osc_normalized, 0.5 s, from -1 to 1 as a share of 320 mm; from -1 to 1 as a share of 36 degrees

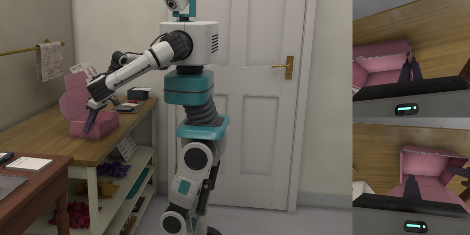R 521 -104 119, 37 9 -92, -1 100 9, 0. L 510 84 45, 42 0 -91, 0 100 0, 8. Base. Camera -331 1634 577, 25 -93 -26, -97 -26 1

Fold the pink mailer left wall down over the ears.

[0.076, 0.341, 0.011, 0.388, 0.179, 0.036, 1.00, 0.000, 0.000, 0.000, 0.000, 0.000, 0.000, 1.00, 0.000, 0.000, 0.000]
